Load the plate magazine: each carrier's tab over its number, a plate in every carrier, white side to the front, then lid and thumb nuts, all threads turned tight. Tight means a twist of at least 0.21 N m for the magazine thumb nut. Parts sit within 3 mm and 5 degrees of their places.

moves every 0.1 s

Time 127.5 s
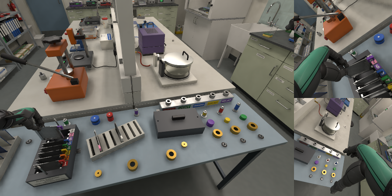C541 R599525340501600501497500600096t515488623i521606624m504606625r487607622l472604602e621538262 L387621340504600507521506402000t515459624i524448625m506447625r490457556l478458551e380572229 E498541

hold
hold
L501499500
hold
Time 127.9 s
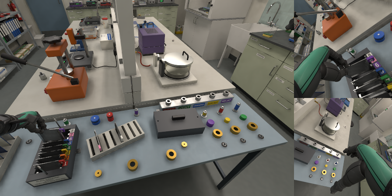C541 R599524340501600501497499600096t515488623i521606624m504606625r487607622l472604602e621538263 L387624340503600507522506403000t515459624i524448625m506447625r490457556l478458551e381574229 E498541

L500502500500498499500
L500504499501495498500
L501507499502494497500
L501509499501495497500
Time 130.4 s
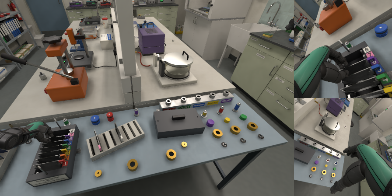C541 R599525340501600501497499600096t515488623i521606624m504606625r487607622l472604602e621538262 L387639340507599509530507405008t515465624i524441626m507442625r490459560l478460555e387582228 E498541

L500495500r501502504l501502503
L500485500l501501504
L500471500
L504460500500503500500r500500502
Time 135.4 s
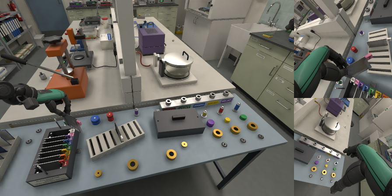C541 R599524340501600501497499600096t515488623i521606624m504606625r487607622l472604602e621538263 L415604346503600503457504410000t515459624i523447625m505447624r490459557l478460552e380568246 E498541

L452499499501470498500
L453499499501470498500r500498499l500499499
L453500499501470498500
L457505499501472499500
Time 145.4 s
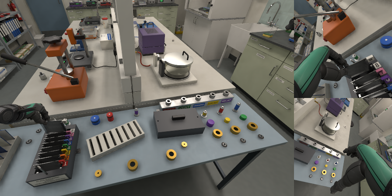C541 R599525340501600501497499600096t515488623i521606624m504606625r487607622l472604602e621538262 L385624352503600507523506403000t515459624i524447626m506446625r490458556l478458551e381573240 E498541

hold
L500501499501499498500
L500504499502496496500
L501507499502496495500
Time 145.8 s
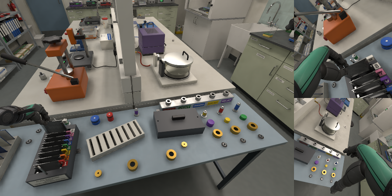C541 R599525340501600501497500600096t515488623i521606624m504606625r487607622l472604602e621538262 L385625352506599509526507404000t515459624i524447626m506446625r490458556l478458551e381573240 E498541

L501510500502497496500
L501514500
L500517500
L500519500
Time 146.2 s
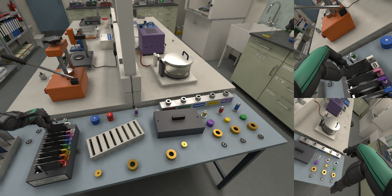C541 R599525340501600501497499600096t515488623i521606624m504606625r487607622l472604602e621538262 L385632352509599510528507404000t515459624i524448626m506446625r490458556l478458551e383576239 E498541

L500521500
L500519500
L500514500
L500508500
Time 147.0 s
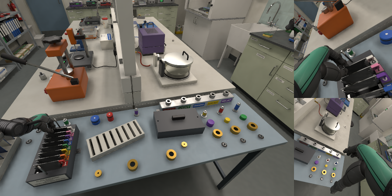C541 R599525339501600501497499600096t515488623i521606624m504606625r487607622l472604602e621538262 L385640352508599510528507404000t515459624i524448626m506446625r490458556l478458551e386580240 E498541

R502530492 Lt501500500i500501500m500501500
R503540489e518479439 L500498500t500501500i500499500m500499500
R502542488e512455430 L500497500t500501500i500498500m500498500
R501547487e503449435 L500492500t500501500i500497500m500497500
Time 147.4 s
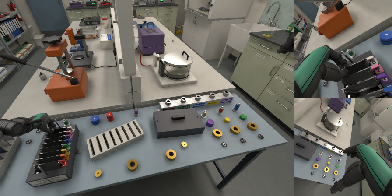C541 R600542335502600500496500600096t515488623i521606624m504606625r487607622l472604602e626530241 L385639352508599510528507404001t515461624i524446626m507444625r490458556l478458551e385579240 E498541

R501555486e495457448 L500481500t500502500i500497500m500497500
R502561484e493472458 L500467500i500497500
R503564484e493481470 L500452499t500502500i500497500r500502503l500501501
R504564484 L504443500499501500500t500502500r500502506l501502505
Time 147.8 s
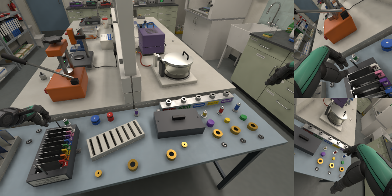C541 R601568328501600500496500600096t515488623i521606624m504606625r487607622l472604602e624517223 L385623352508599510528508404006t515463624i524442626m507442625r490459558l478459551e382575239 E498541

R504564484 L514440502498504502500m500499500r500500505l500501504e487476507
R503558485 L526444505497508503500r500500503l500501503
R502546488 L539454509495513505500t500501500r500500502l501502503
R502532492 L544465511494515506500r500500502l501502503
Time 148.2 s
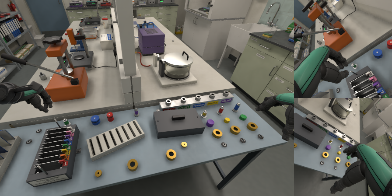C541 R602590322500600500496500600096t515488623i521606624m504606625r487607622l472604602e623514221 L398602355503600504514504401008t515465624i524441626m507441625r490459562l479461556e379567245 E498541

R501515497 L537474510495513505500r500500502
R500504499 L525482507497509503500r500500502
L512491503r500500502l500499501
hold
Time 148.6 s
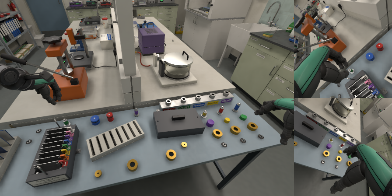C541 R602593321500600500496500600096t515488623i521606624m504606625r487607622l472604602e623514221 L406595357500600500503500400009t515465624i524441626m507441625r490459565l479462558e382568253 E498541

Lr500500501l500499501
hold
Ll500500501
hold
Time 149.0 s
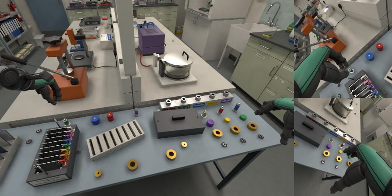C541 R602593321501600500496500600096t515488623i521606624m504606625r487607622l472604602e623514221 L406595357500600501503501400009t515465624i524441626m507441625r490459566l478461559e382568254 E498541

R501500501
L500501500
hold
hold
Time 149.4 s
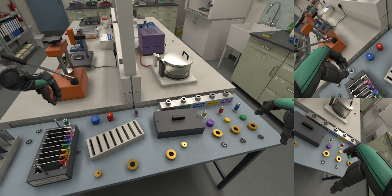C541 R602593322501600500496500600096t515488623i521606624m504606625r487607622l472604602e623514221 L406596357500600501503501400009t515465624i524441626m507441625r490459566l478461560e382568254 E498541

hold
B500501501
B500507503
B499516508
B498527513
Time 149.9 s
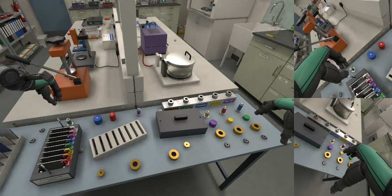C541 R602593321500600500496500600096t515488623i521606624m504606625r487607622l472604602e622514220 L406595357499600501503501400009t515465624i524441626m507441625r490459566l478461560e381568254 E498541

R494497500 B496535518
B496542521
R495497499500500500500 B495547523
R499499499 B495549525
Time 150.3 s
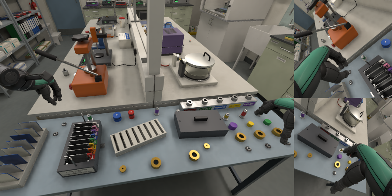C541 R602592322500600500496500600096t515488623i521606624m504606625r487607622l472604602e626514220 L406596357500600501503501400009t515465624i524441626m507441625r490459566l478461560e385568255 E498541

B495549525
B496548524
B496545522
B496539520
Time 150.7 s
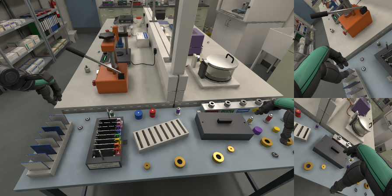C541 R602592322500600500496500600096t515488623i521606624m504606625r487607622l472604602e625514220 L407596357500600501503501400009t515465624i524441626m507441625r490459566l478461560e385568255 E498541

L501499500 B497531516
B498522512
B499513507
hold
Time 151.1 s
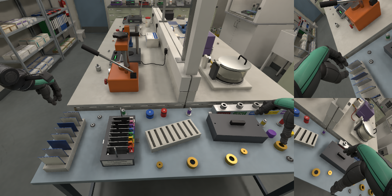C541 R602592322500600500496500600096t515488623i521606624m504606625r487607622l472604602e624514221 L407596357500600501503501400009t515465624i524441626m507441625r490459566l478461560e383568254 E498541

hold
hold
hold
hold
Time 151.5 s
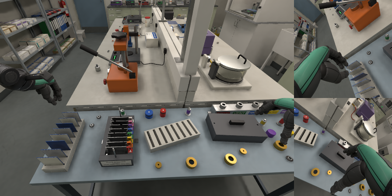C541 R602593322500600500496500600096t515488623i521606624m504606625r487607622l472604602e622514221 L406595357500600501503501400009t515465624i524441626m507441625r490459566l478461560e381568254 E498541

hold
hold
hold
hold
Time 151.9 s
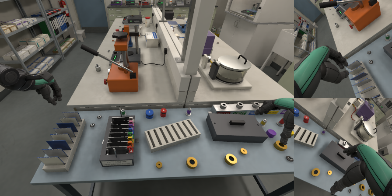C541 R602592322500600500496500600096t515488623i521606624m504606625r487607622l472604602e623514221 L406596357500600501503501400009t515465624i524441626m507441625r490459566l478461560e382568254 E498541

L495509509
L487521518
L480533528
L476540534500500500500
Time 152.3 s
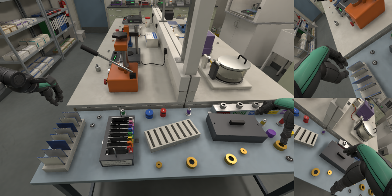C541 R602592322500600500496500600096t515488623i521606624m504606625r487607622l472604602e623514221 L401606365500600500503500400009t515465624i524441626m507441625r490459566l478461560e385571258 E498541

L476544536
L478544532
L486538521
L493529510
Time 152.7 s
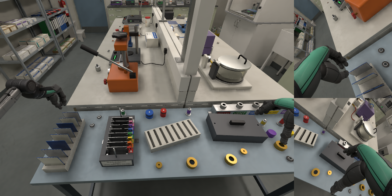C541 R602593322500600500496500600096t515488623i521606624m504606625r487607622l472604602e623514221 L393623376500600499503499400009t515465624i524441626m507441625r490459566l478461560e394574267 E498541

L497516503
L499506500
hold
L500500500500500500500
hold
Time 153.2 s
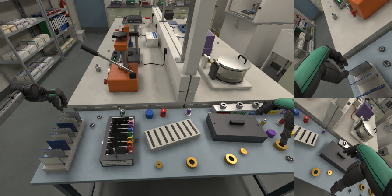C541 R602593322500600500496500600096t515488623i521606624m504606625r487607622l472604602e623514221 L393626377500600500503500400009t515465624i524441626m507441625r490459566l478461560e395575268 E498541

L500501500
L500506500
L500513500
L500517500500499500500
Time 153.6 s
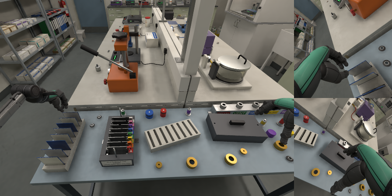C541 R602593322500600500496500600096t515488623i521606624m504606625r487607622l472604602e623514221 L393628377500600500503500400009t515465624i524441626m507441625r490459566l478461560e396576269 E498541

L500517501
L500515500
L500513500
L500508500
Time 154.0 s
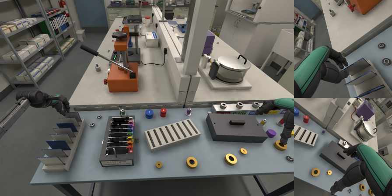C541 R602593322500600500496500600096t515488623i521606624m504606625r487607622l472604602e623514221 L393635377500600500504500400009t515465624i524441626m507441625r490459566l478461560e398577269 E498541

hold
hold
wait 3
L499499499
hold
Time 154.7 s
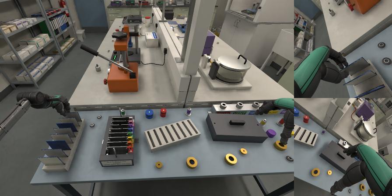C541 R602593322500600500496500600096t515488623i521606624m504606625r487607622l472604602e623514221 L393636377500600500504500400009t515465624i524441626m507441625r490459566l478461560e398578269 E498541

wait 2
Lt500495500i500506499m500504500
hold
Lt500495500i500506500m500505500
Lt500495500i500504500m500505500
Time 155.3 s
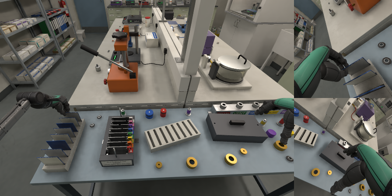C541 R602593322500600500496500600096t515488623i521606624m504606625r487607622l472604602e623514221 L393636377500600500504500400001t515461625i524446625m507445625r490459566l478461560e398578269 E498541

L500493500t501500500i499499500m500505500
L500481499t501492497i498503498m499502498l501500499
L500466499t502484494i498507497m499504497r500500497l501500497
L500454499t502478490i498510496m499506495
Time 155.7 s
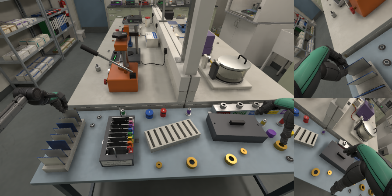C541 R602593322500600500496500600096t515488623i521606624m504606625r487607622l472604602e623514221 L393628376500600500504500400000t515460624i523447625m506447625r490459565l479461559e396576268 E498541

L500444500t502480492m499508496r500500497l501500497
L500436500r500500497l501500497
L511444492
L530463479500500501500r500500497l500500498
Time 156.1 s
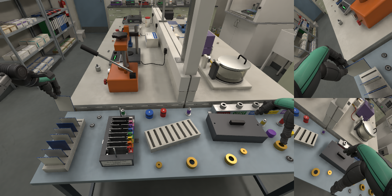C541 R602593322500600500496500600096t515488623i521606624m504606625r487607622l472604602e623514221 L394604376500600501504501400000t515459624i524447625m505446625r490460561l480461555e391570268 E498541

L547484467r500500497l500500498e487502477
L555495462500500502500
L558500460501501502500
L559502460r499499498l500499499
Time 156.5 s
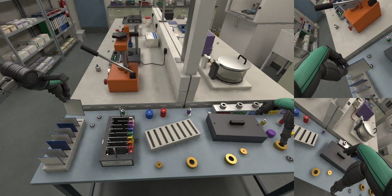C541 R602593322500600500496500600096t515488623i521606624m504606625r487607622l472604602e623514221 L415600361496600502504502400000t514459624i524447625m505446625r491460558l479461553e387572259 E498541

L559502460500500501500
L559502460500500501500
L558502460500500501500r500499499l500499499
L558502460500500502500
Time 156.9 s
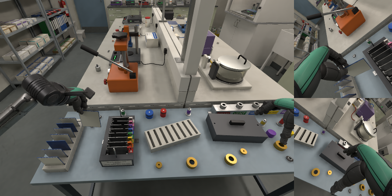C541 R602593322500600500496500600096t515488623i521606624m504606625r487607622l472604602e623514221 L439600344494600504504504400000t514459624i524447625m505446625r490459557l479460552e389577256 E498541

L557504460
L554507463500501501500i497510496r500498499l500499499
L542515471500501501500
L524523484
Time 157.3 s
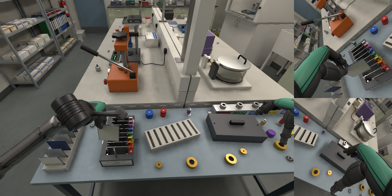C541 R602593322500600500496500600096t515488623i521606624m504606625r487607622l472604602e623514221 L460603329492600505503505400000t514459624i523447625m505446625r490457556l478458551e397584258 E498541

L509522494500500500500
L502512498
hold
hold
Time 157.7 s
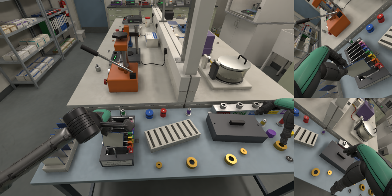C541 R602593322500600500496500600096t515488623i521606624m504606625r487607622l472604602e623514221 L462608327492600505503505400000t514459624i523447625m505446625r490457556l478458550e398586256 E498541

hold
L500504501500499498500
L500508501501498497500
L499510501501497497500
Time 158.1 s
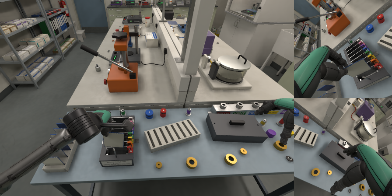C541 R602593322500600500496500600096t515488623i521606624m504606625r487607622l472604602e623514221 L462610327494600505505505400000t514459624i523447625m505446625r490457556l478458550e397587254 E498541

L500509500501497497500
Le497499498
L500502500
L500502501
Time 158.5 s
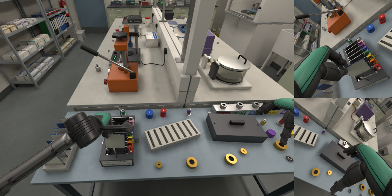C541 R602593322500600500496500600096t515488623i521606624m504606625r487607622l472604602e623514221 L462612328496600506508506400000t514459624i523447625m505446625r490457556l478458550e397587253 E498541

L500505501
L500505503500499499500t502482493
L500504505500497499500
L500504504
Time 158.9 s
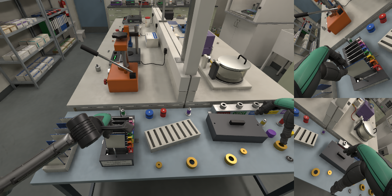C541 R602593322500600500496500600096t515488623i521606624m504606625r487607622l472604602e623514221 L462615329497600506510506401000t514459624i523448625m505447625r490457556l478458550e398587253 E498541

L501505501
L503504500500502501500
L506503501500503500500
L504503501501503499500
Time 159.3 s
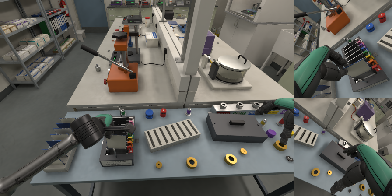C541 R602593322500600500496500600096t515488623i521606624m504606625r487607622l472604602e623514221 L464616329497600506508506401000t514459624i523448625m505447625r490457556l478458550e398588254 E498541

L499506500501502498500
L494507498500500496500
L491507497500498494500
L494504498500499495500
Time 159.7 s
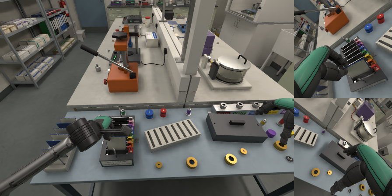C541 R602593322500600500496500600096t515488623i521606624m504606625r487607622l472604602e623514221 L462619329502600506508506401000t514459624i523448625m505447625r490457556l478458550e396587250 E498541

hold
hold
L500500500
L500502500
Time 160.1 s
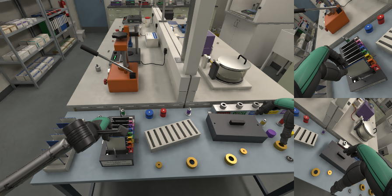C541 R602593322500600500496500600096t515488623i521606624m504606625r487607622l472604602e623514221 L462619329504600506508506401000t514459624i523448625m505447625r490457556l478458550e395587249 E498541

L498510499501499499500
L497520498501499497500
L497527498
L499529499
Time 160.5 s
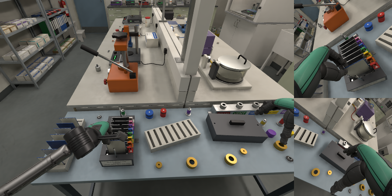C541 R602593322500600500496500600096t515488623i521606624m504606625r487607622l472604602e623514221 L461627328506600507509506401000t514459624i523448625m505447625r490457556l478458550e394587245 E498541

L500523500
L501515500
L501507500
hold
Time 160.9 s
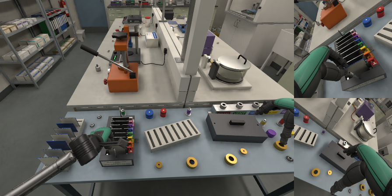C541 R602593322500600500496500600096t515488623i521606624m504606625r487607622l472604602e623514221 L461634328506600507509506401000t514459624i523448625m505447625r490457556l478458550e395589244 E498541

L500500499
hold
Lt501486495i499508497m500506497
L500500501t500495498i500503499m500502499
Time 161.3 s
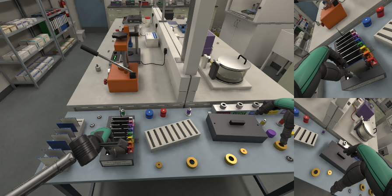C541 R602593322500600500496500600096t515488623i521606624m504606625r487607622l472604602e623514221 L461634328506600507509506401000t514459624i523448625m506447625r490457556l478458550e395589243 E498541

Lt500501500i500499500m500499500
Lt500501500
Lt500501500i500498500m500498500
Lt500502500i500497500m500497500
Lt500503500i499496500m500496500
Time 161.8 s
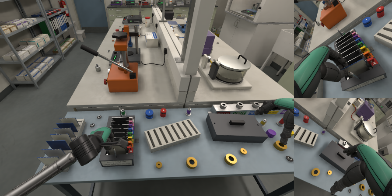C541 R602593322500600500496500600096t515488623i521606624m504606625r487607622l472604602e623514221 L461634328506600507509506401002t514462624i523445625m506444625r490457556l478458550e395589244 E498541

Lm500498500r500501501l500500501
Lt501502500i500498500r500502504l501503503
Li501499500r500501503l500501504
L500499500t501501500i501499500m501499500r500502506l501502504
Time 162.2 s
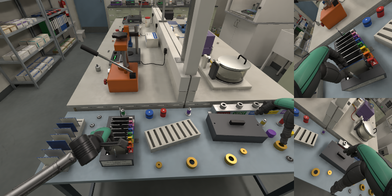C541 R602593322500600500496500600096t515488623i521606624m504606625r487607622l472604602e623514221 L461634328506600507509506401007t514464624i523442625m506442625r490458559l478460553e395589244 E498541

L500497500r500501504l501501505
L500493500r500500504l501501504
L500482500r500500503
L497471501l500500502
